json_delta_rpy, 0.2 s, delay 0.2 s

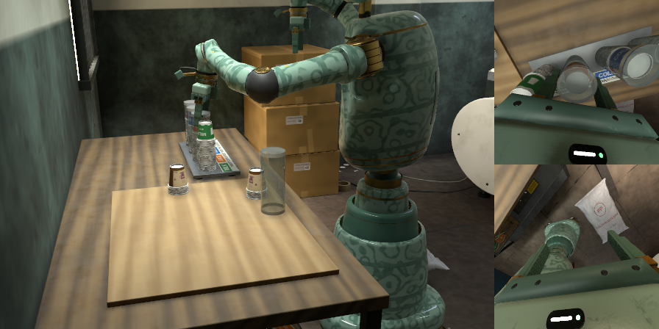R 350 -263 327, 0 0 -100, 0 -100 0, 110. L 572 248 153, 17 0 -98, 1 -100 0, 60. Base. Camera 22 1720 519, 25 -92 -31, -97 -26 -2

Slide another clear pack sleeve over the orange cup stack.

{"left": {"position": {"x": 0.5, "y": -0.4, "z": -6.6}, "rotation": {"roll": -0.2, "pitch": 0.1, "yaw": 0.0}, "grip": 0.67}}
